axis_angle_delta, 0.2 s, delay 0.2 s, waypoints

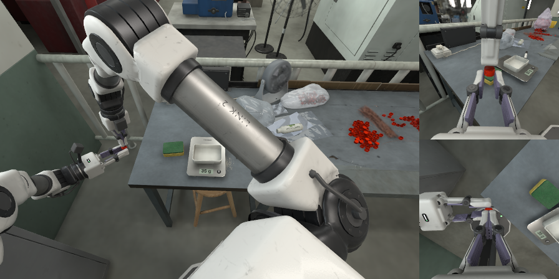R 639 -118 209, 0 14 -99, 0 -99 -14, 0. L 639 -102 170, 0 -99 -14, -100 0 0, 17. Camera 113 -52 744, 46 -43 -77, -68 -73 0

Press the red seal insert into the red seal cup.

right position: 0.1 0.1 -1.2; rotation: 0.18 0.98 0.05 0.7
left position: 0.0 0.0 -0.1; rotation: 0.37 0.90 -0.22 0.2; gripper: 0.0
